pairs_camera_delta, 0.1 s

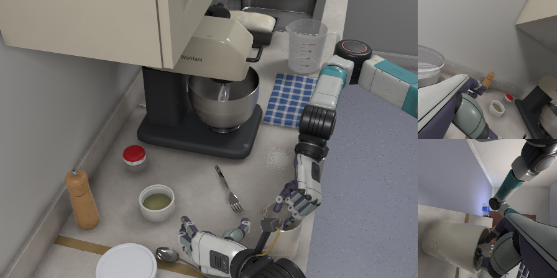R 166 168 1107, -67 70 26, 40 63 -67, 11, tips 15 26 122, 15 69 123, 6 36 86, -8 31 78, -18 32 70. L 10 160 944, 5 -29 96, 100 -1 -6, 93, tips 15 10 122, 21 -103 119, 4 -105 123, -13 -106 119, -28 -102 98. Camera 1003, -2 -74 -67

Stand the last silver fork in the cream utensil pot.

R: position x=+3 y=-3 z=-1 grip=-1 thumb thumb_x=+0 thumb_y=+0 thumb_z=+0 index index_x=+0 index_y=+0 index_z=+0 middle middle_x=+0 middle_y=-1 middle_z=+0 ring ring_x=+0 ring_y=+0 ring_z=+0 little little_x=+1 little_y=+0 little_z=+1 | L: position x=+0 y=+0 z=+0
